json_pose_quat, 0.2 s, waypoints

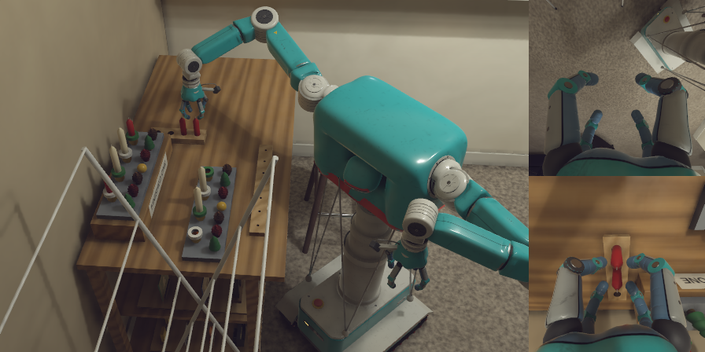R 292 -638 885, 0 0 -100, 100 2 0, 42, tips 0 -27 123, 27 0 123, 0 28 123, -27 0 123. L 306 338 964, -1 1 -100, 0 -100 -1, 70, tips 0 42 123, 41 0 123, 0 -41 123, -42 0 123. Base. Camera 1087 751 2100, -45 -56 -70, -78 63 0
{"right": {"position": [0.292, -0.638, 0.885], "rotation": [0.001, 0.700, 0.714, 0.002], "gripper": 0.042, "thumb": [0.000, -0.027, 0.123], "index": [0.027, 0.000, 0.123], "middle": [0.000, 0.028, 0.123], "ring": [-0.027, 0.000, 0.123]}, "left": {"position": [0.306, 0.338, 0.964], "rotation": [0.003, -1.000, -0.001, 0.003], "gripper": 0.070, "thumb": [0.000, 0.042, 0.123], "index": [0.041, 0.000, 0.123], "middle": [0.000, -0.041, 0.123], "ring": [-0.042, 0.000, 0.123]}, "base": [0.000, 0.000, 0.000]}

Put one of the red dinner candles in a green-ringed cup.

{"right": {"position": [0.294, -0.637, 0.862]}, "left": {"position": [0.306, 0.337, 0.963], "thumb": [0.000, 0.042, 0.124], "index": [0.042, 0.000, 0.123], "middle": [0.000, -0.042, 0.123]}}
